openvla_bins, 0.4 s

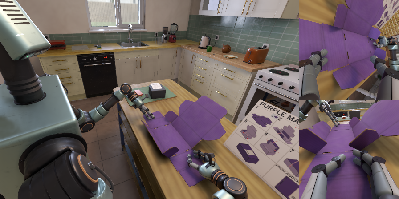R 214 278 707, -35 -18 92, 93 -17 32, 17, tips 0 -17 145, 12 17 147, -12 17 147. L 10 109 900, 67 74 -4, 11 -15 -98, 106, tips 0 62 145, 12 -61 147, -12 -62 146. Base. Camera 1473, 3 -85 -52

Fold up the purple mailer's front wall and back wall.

145 117 135 126 124 123 38 128 128 128 128 128 128 128 128 128 111 138 110 128 128 128 219 128 128 128 128 128 128 128 128 128 128 128 128
